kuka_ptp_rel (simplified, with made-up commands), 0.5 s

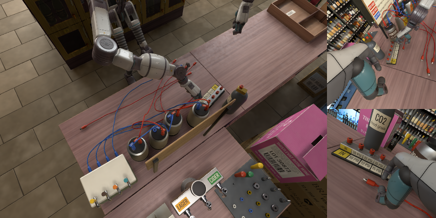R joints 121 27 -115 89 46 -40 83, 870 8 30, 8 15 -98, 98 17 11, 10, tips 24 37 133, 26 80 135, 8 54 93. L joints 147 70 -109 98 110 -60 -16, 738 385 322, 0 0 -100, -75 66 0, 11, tips 24 -36 133, 26 -80 135, 9 -55 93. Torso joints 412. Base. Camera 1218 -566 1184, -31 27 -91, 58 81 4

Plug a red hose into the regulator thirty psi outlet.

R: PTP_REL {A1 -2.54, A2 -0.28, A3 0.51, A4 -0.76, A5 -4.72, A6 0.19, A7 2.45}
L: PTP_REL {A1 0.21, A2 0.02, A3 0.09, A4 0.03, A5 0.01, A6 -0.16, A7 0.07}
L: GRIP(10.5)
SET_torso({t1 -1.6})
